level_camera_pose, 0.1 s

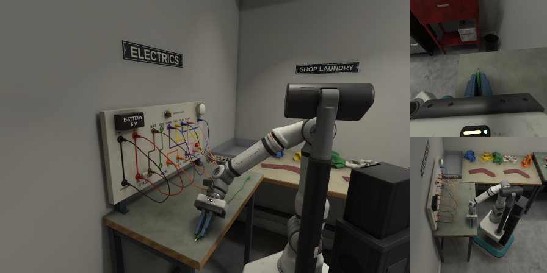R -13 477 613, -38 63 -68, -87 -1 49, 10. Base. Camera 492, 0 23 97, 100 0 0
R497619403462563432413499549010 B500500500

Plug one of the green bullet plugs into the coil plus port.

R497618403462563432413499549000
